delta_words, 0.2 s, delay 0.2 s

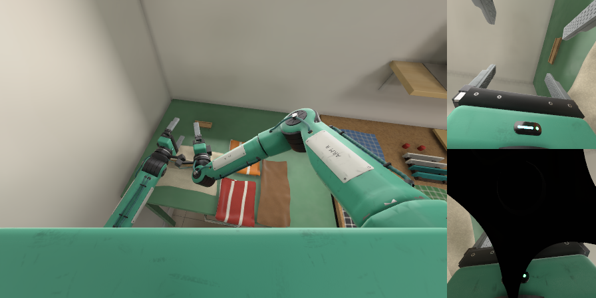R -113 590 487, -20 1 98, 0 -100 1, 110. L -201 591 516, 32 1 95, 0 100 -1, 110. Base. Head 0 55. Camera 1505, 0 82 57, 100 0 0

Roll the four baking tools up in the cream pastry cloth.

R right 1 down 1 away 2 tipaway 0 L away 3 tipaway 0 B500500500
